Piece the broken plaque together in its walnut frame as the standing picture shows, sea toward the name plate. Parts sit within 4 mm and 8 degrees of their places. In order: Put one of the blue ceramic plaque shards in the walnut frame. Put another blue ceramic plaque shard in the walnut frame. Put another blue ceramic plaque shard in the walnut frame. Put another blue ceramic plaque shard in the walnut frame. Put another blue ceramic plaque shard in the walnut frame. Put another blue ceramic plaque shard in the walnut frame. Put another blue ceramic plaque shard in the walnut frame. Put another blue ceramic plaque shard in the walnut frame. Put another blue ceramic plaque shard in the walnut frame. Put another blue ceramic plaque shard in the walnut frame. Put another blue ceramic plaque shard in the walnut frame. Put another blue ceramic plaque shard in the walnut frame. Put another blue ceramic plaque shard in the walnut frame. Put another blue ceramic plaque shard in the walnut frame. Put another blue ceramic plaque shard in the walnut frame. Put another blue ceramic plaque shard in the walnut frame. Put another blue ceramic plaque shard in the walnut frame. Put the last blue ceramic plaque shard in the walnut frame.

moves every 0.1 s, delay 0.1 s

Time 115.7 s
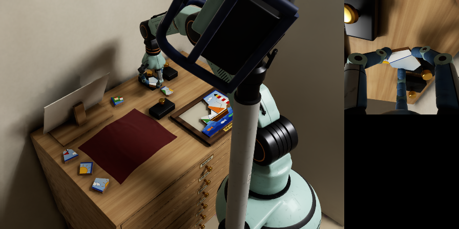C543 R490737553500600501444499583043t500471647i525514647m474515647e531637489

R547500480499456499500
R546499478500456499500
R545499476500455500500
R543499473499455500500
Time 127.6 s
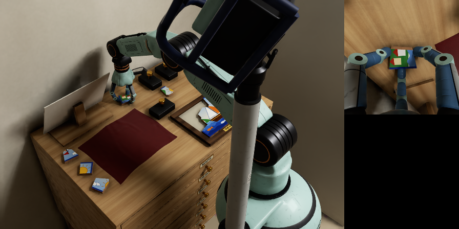C543 R456752545500600500479500402045t500471648i527516648m474515648e513658488

Ri492495496
Rt500505498i493496497
hold
hold
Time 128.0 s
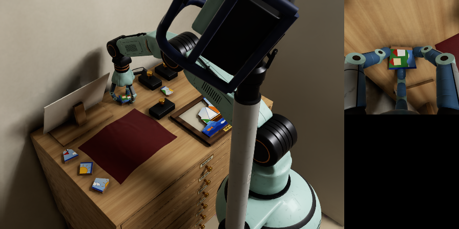C543 R456752545500600500479500402045t500470646i527515646m474515646e513658488

R500494500
R501487500
R505478497
R511471494500498500500
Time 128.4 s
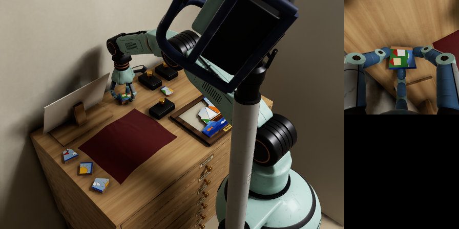C543 R456749545500600500479500402045t500470646i527515646m474515646e513657488

R521469488500496500500
R531468483500495500500
R539473479500494500500
R543480476500494499500
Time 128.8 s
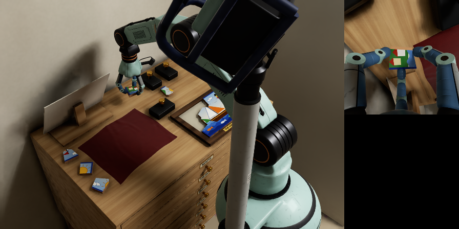C543 R467735539499600500485500401045t500470646i527515646m474515646e520640483

R544489475499494499500
R545496475499493499500
R545499475499493499500
R546499475499493500500
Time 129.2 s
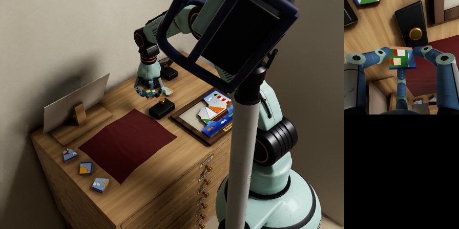C543 R486731528500600500495500400045t500470646i527515646m474515646e532623474

R544499475500493500500
R545500475500493499500
R544504475499493499500
R544508476499493499500
